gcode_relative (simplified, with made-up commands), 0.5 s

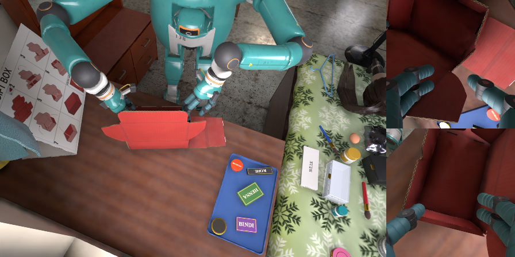R 528 -189 123, -7 41 -91, 92 38 10, 70, tips 0 -43 144, 12 43 146, -12 43 145. L 540 24 178, 18 -31 -94, -45 82 -35, 45, tips 0 31 145, 12 -30 147, -12 -30 146. Base. Camera 966 -8 796, -51 4 -86, -3 100 6

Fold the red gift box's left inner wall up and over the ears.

T1 G91 G1 X-0.7 Y42.9 Z-44.9 A1.9 B4.3 C-12.7 S69.5
T2 G91 G1 X0.0 Y0.0 Z0.0 A0.0 B0.0 C0.0 S45.2
